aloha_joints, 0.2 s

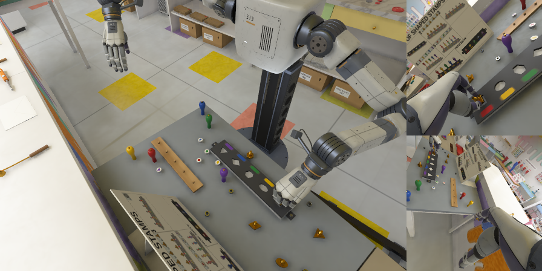R joints -39 117 42 97 129 -55 -32, 540 -319 1113, 0 0 -100, 65 76 0, 96, tips 15 -12 123, 21 106 124, 4 106 125, -13 107 122, -28 104 102. L joints 0 66 1 111 64 -60 6, 501 407 911, 4 -1 -100, -97 24 -4, 3, tips 15 -33 125, 16 -58 126, 6 -44 67, -10 -41 60, -22 -40 54. Torso joints 695. Base. Camera 885 500 1638, -42 -48 -77, -71 70 -5
[0.007, 1.152, 0.010, 1.940, 1.115, -1.054, 0.103, 0.03, 0.015, -0.033, 0.125, 0.016, -0.058, 0.126, 0.006, -0.044, 0.067, -0.010, -0.041, 0.060, -0.022, -0.040, 0.054, -0.673, 2.037, 0.728, 1.697, 2.252, -0.955, -0.558, 1.00, 0.015, -0.012, 0.123, 0.021, 0.106, 0.124, 0.004, 0.106, 0.125, -0.013, 0.107, 0.122, -0.028, 0.104, 0.102, 0.695, 0.000, 0.000, 0.000]

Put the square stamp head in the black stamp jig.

[0.021, 1.145, -0.005, 1.931, 1.112, -1.062, 0.110, 0.00, 0.016, -0.041, 0.123, 0.017, -0.050, 0.124, 0.006, -0.044, 0.066, -0.010, -0.041, 0.059, -0.021, -0.040, 0.055, -0.673, 2.038, 0.728, 1.697, 2.252, -0.955, -0.558, 1.00, 0.015, -0.012, 0.123, 0.021, 0.106, 0.124, 0.004, 0.106, 0.125, -0.013, 0.107, 0.122, -0.028, 0.104, 0.102, 0.695, 0.000, 0.000, 0.000]
